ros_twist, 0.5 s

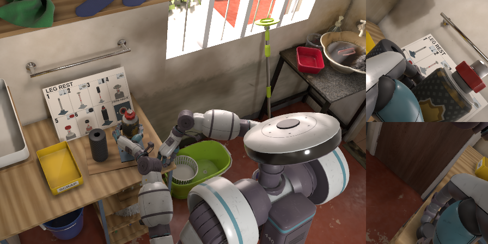R 570 22 823, 0 0 -100, -16 99 0, 23, tips 22 34 153, 30 79 154, 6 77 155. L 732 147 992, 82 -54 -16, -55 -83 -1, 69, tips 29 -11 153, 31 -99 155, 6 -101 154. Base. Camera -284 594 2348, 52 -39 -76, -52 -85 8

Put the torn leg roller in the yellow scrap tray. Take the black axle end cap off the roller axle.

right_twist: {linear: {x: -0.001, y: 0.001, z: -0.005}, angular: {x: 0.00, y: 0.00, z: 0.00}}
right_gripper: {position: 0.008}
right_thumb: {thumb_x: 0.003, thumb_y: 0.013, thumb_z: -0.008}
right_index: {index_x: 0.000, index_y: -0.008, index_z: -0.005}
right_middle: {middle_x: 0.001, middle_y: -0.005, middle_z: -0.003}
left_twist: {linear: {x: 0.000, y: 0.000, z: 0.000}, angular: {x: 0.00, y: 0.00, z: 0.00}}
left_gripper: {position: 0.054}
left_thumb: {thumb_x: 0.000, thumb_y: 0.000, thumb_z: 0.000}
left_index: {index_x: 0.000, index_y: 0.000, index_z: 0.000}
left_middle: {middle_x: 0.000, middle_y: 0.000, middle_z: 0.000}
cmd_vel: {linear: {x: 0.000, y: 0.000}, angular: {z: 0.000}}
